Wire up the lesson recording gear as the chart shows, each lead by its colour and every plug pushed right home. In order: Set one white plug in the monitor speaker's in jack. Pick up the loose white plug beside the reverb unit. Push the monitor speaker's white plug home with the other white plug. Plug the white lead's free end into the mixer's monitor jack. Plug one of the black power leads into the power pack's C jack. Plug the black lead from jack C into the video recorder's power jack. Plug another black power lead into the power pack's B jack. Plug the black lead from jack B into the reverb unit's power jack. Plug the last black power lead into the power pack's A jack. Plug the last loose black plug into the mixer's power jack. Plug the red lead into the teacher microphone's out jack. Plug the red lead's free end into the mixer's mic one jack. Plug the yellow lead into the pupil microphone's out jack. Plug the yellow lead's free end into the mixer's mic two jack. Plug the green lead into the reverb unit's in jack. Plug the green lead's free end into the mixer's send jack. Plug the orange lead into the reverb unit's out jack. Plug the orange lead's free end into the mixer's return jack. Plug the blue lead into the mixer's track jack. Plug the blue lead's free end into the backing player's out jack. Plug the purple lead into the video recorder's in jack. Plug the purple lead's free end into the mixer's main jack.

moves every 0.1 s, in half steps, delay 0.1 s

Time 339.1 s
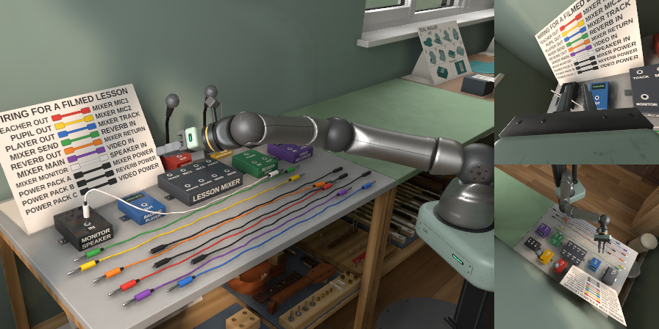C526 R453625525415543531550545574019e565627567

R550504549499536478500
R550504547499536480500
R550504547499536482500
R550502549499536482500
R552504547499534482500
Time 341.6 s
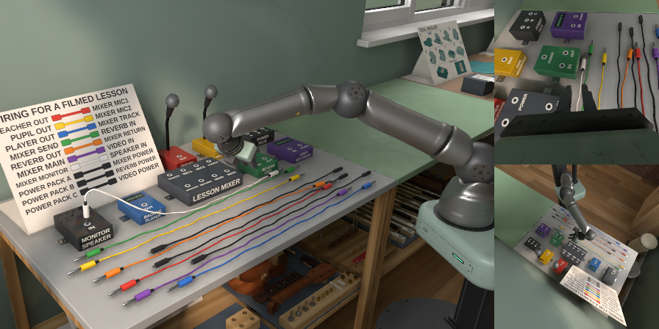C526 R507658571540571558583500444019e570602560

R500512500500500500500e498502496
hold
hold
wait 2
R500500500500500500490
hold
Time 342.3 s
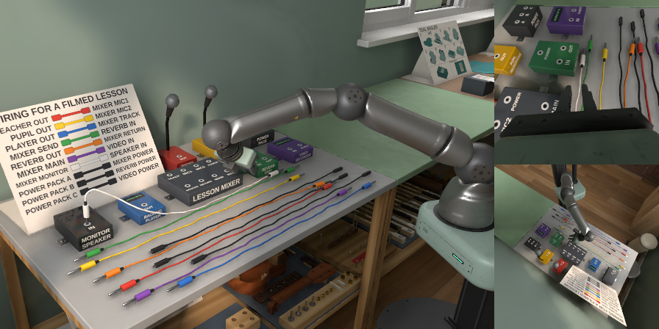C526 R507660571540571558583500444019e569602559

hold
hold
R498504498502500502500
R492510496504500506500
R486518491507500510500e499496482
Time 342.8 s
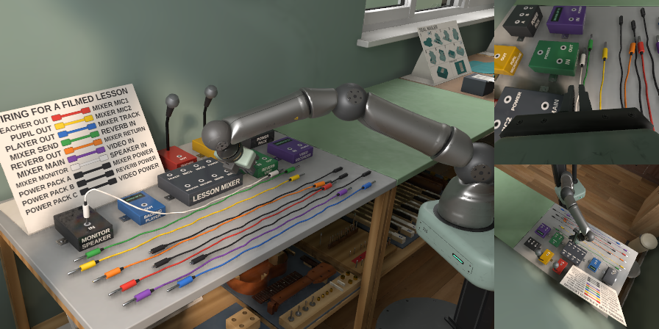C526 R506661570538571559582503443008e569602559

R485526487511500515500e499492472
R487530487509500515500e497496476
R490530495e497504484
R496524500e499504490
R500518500e498504498
